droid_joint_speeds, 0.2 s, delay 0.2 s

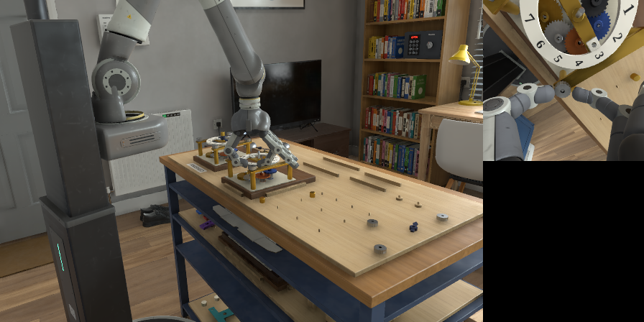R joints 21 21 -15 137 7 27 -6, 356 -207 109, 0 0 -100, 66 -75 0, 25, tips 0 -25 158, 30 122 159, 0 23 160, -30 125 157. Torso joints 836. Base. Camera -375 -1000 461, 63 72 -30, 74 -67 -5

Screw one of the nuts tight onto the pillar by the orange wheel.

[-0.14, 0.02, -0.15, 0.00, 0.12, 0.02, 0.44, 0.90, 0.000, -0.008, 0.000, 0.000, 0.000, 0.000, 0.000, -0.009, 0.000, 0.000, 0.000, 0.000, 0.000, 0.000, 0.000, 0.00]
